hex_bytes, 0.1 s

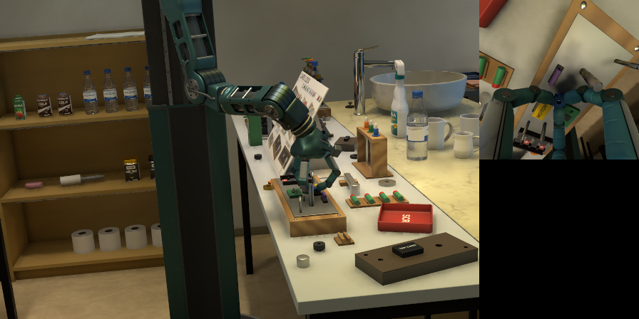R 146 492 1472, 0 100 0, -100 0 -8, 18, tips 0 -18 135, 15 9 135, -15 8 136. Base. Camera 1373, -2 26 97, 100 7 0

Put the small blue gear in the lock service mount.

7FF80A815800800800F96800800800800800800800800800800800800
